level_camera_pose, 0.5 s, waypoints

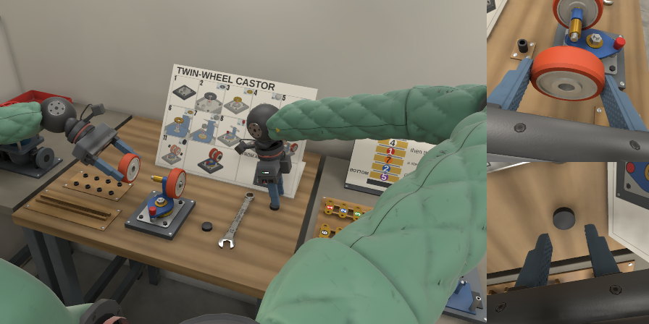R 125 624 783, 24 97 -7, 30 0 95, 37. L -260 569 803, 81 54 -22, -29 3 -96, 74. Base. Camera 665, 3 56 83, 100 -6 0
R531656446524597493530500595037 L435642451581554478471503404074 B500500500

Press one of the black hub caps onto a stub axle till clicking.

R531656445525597493530500595037 L438645449583550475471500404066
